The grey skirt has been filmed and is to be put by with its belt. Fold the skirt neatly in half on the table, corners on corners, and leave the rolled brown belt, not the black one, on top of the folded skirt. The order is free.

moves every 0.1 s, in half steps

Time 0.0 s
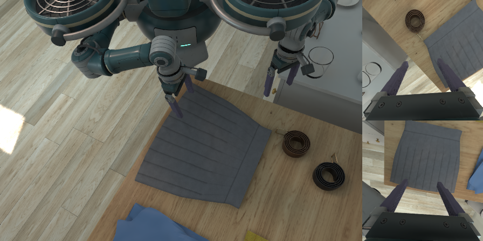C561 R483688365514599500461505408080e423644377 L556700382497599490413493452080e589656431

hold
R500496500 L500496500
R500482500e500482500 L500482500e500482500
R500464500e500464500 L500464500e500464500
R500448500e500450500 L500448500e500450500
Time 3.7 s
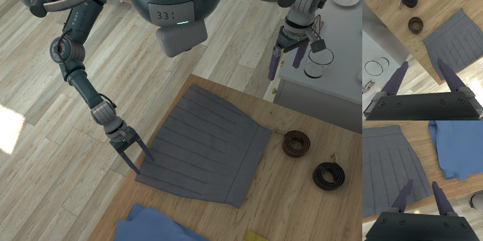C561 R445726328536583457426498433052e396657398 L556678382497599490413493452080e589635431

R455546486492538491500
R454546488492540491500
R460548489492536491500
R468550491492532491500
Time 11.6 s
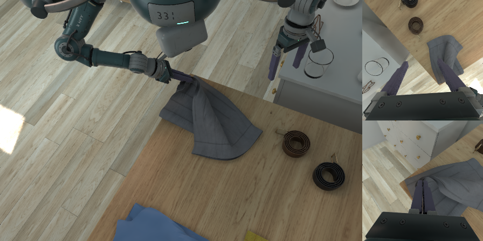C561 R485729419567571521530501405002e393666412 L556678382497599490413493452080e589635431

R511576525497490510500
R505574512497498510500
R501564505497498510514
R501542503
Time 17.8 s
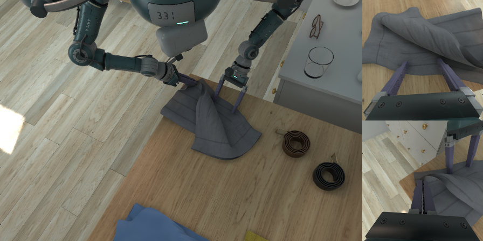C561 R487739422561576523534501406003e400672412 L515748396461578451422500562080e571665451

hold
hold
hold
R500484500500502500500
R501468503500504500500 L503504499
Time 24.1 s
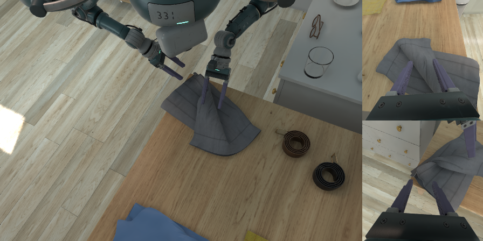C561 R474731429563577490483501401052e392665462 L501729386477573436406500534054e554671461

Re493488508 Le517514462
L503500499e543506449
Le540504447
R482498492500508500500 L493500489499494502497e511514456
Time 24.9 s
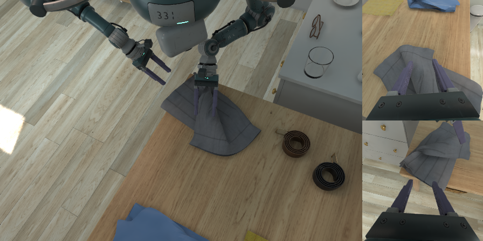C561 R458729421560577478465501406052e384654463 L495729375492570429401501512051e546681449

R417486460500530500500 L455510433491458500500
R441490471500520500500 L458514437491458500500
R468494484 L462520441491460500500
R490498494500504500500 L470526455493468501500e420500447
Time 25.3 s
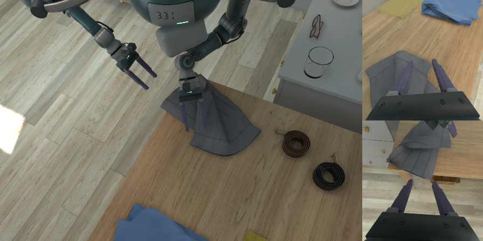C561 R445726415557577470452501412052e378645460 L487731363513565425401502484051e523685442

L479538472497482501500e452498454
L489540487e479500468
L496528495
hold
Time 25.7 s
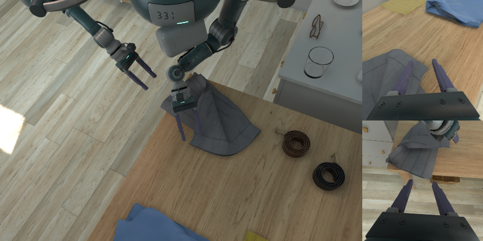C561 R445726415557577470452501412052e378645460 L484738359519564426403502476051e516685435

hold
L502500501500500500500
hold
hold
L498516499
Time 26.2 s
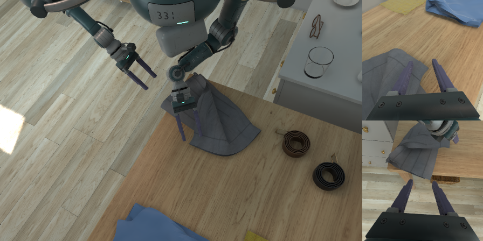C561 R446726415557577470452501412052e378645460 L484738359519564426403501476051e516685435

L498532499
L499538497
L500534500
L500526500
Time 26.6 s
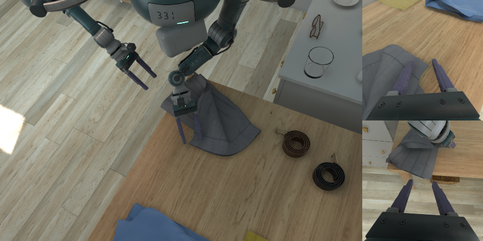C561 R446726415557577470452501412052e378645460 L484745359519564426403502476051e515684432

L500520500
L500518500
L500516500
L500510500
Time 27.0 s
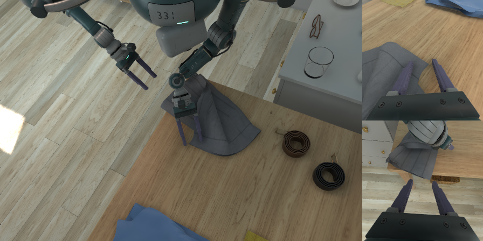C561 R446726415557577470452501412052e378645460 L484748359519564426403502476052e514684431

hold
hold
L499504502502500501490
hold
hold
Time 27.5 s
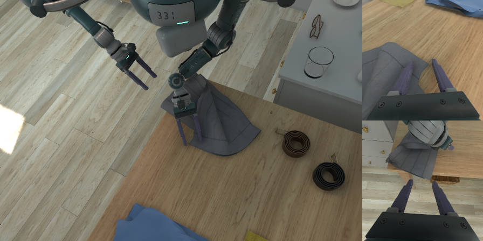C561 R446726415557577470452501412052e378645460 L484748359520564426403502476045e514684430

hold
L499504502501500503489
L502504501
L505504503502500501490
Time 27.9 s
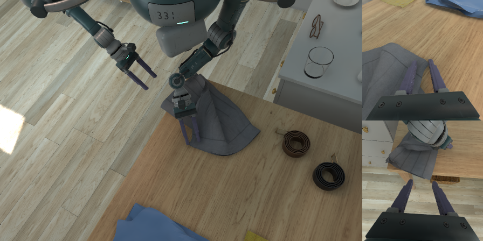C561 R446726415557577470452501412052e378645460 L485748359519564426403501476028e514684431

L510504503500500500490
L511504504500500500490
L515504506502500501490
L515504506502500501492
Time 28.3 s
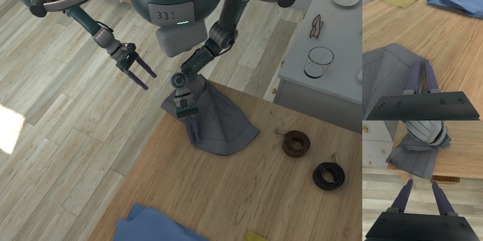C561 R446726415557577470452501412052e378645460 L487748359519564425403502476009e516685432

L518506505502500501494
L515506506
L515506506
L513506505
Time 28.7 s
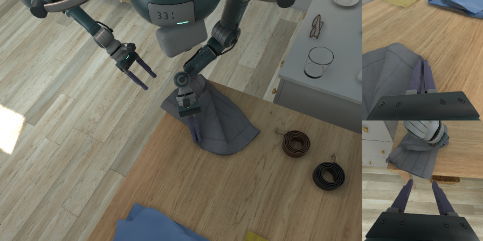C561 R445726415557577470452501412052e378645460 L489747360518564425403501477006e518685433

hold
hold
hold
L516488504503506499500
L528464507503516499500
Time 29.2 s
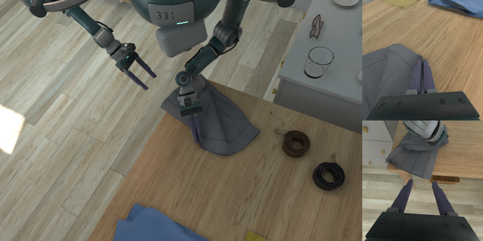C561 R445726415557577470452501412052e378645460 L490746360517564425402501479004e520685434

L544434507502528501500
L552414506502536501495
L559406506500540500500
L567408508498540499500
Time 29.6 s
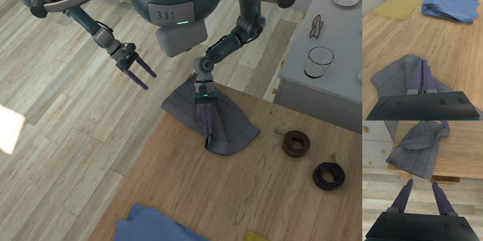C561 R446726415557577470452501412052e378645460 L500731361499565424400500502002e540684441

L578418512498540499500
L586432515500538500500
L597458521500530500500
L603486524500520500500
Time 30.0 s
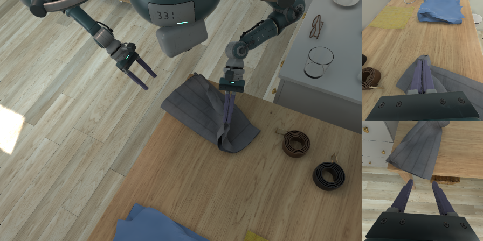C561 R446726415557577470452501412052e378645460 L517720365482565426403500524002e569671440

L604518527
L603540522498500499500
L593562514498492499500
L578574508500486500500
